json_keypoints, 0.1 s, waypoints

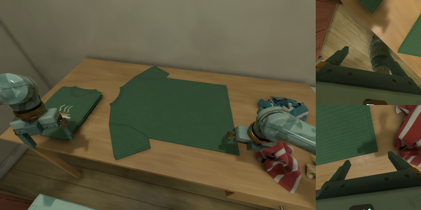R 443 -249 900, 21 0 -98, -1 -100 0, 110. L 281 429 963, -19 -4 -98, 47 -88 -5, 110. Base. Head 12 48. Camera 130 17 1409, 66 14 -74, 21 -98 0
{"right": {"points": [417.9, -248.6, 1017.6, 444.2, -183.9, 900.4, 442.5, -313.8, 900.3]}, "left": {"points": [304.3, 434.0, 1080.6, 311.6, 371.5, 959.6, 250.4, 486.0, 966.6]}, "base": [0.0, 0.0, 0.000], "head": [0.208, 0.836]}

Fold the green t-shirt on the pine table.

{"right": {"points": [417.8, -248.8, 1017.5, 444.4, -184.0, 900.4, 443.4, -314.0, 900.3]}, "left": {"points": [314.3, 378.7, 1039.3, 321.9, 317.2, 917.6, 259.3, 430.9, 925.8]}, "base": [-0.1, 0.4, 0.000], "head": [0.211, 0.836]}
